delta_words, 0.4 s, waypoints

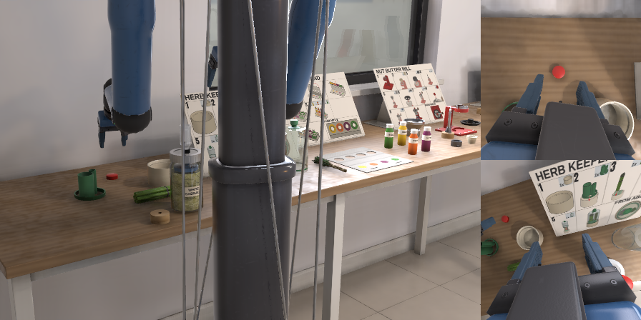R -63 266 1855, -26 85 46, 88 0 48, 72. L -412 460 1831, -21 84 50, 93 0 38, 60. Base. Camera 597, 0 27 96, 100 0 0

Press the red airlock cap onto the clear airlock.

R right 0 L left 7 down 68 away 24 tipaway 2 ccw 1 tipleft 1 B500500500
